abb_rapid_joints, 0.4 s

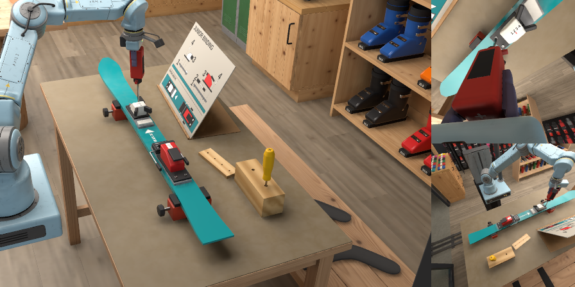R joints 111 -56 108 74 -96 -101 64, 540 352 257, 1 1 -100, -50 -86 -1, 41. Torso joints 569. Base. Camera 37 -1313 1069, 37 75 -55, 91 -41 5
MoveAbsJ [110.8,-56.3,107.8,74.3,-95.7,-101.3,63.8], vmax, fine, tool0;
g_MoveTo 41.4;
Set_torso [568.9];
Set_base [0.0,0.0,0.0];

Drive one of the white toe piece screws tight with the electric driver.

MoveAbsJ [111.0,-57.1,107.9,74.2,-95.7,-101.0,64.1], vmax, fine, tool0;
g_MoveTo 31.9;
Set_base [0.0,-0.2,0.0];
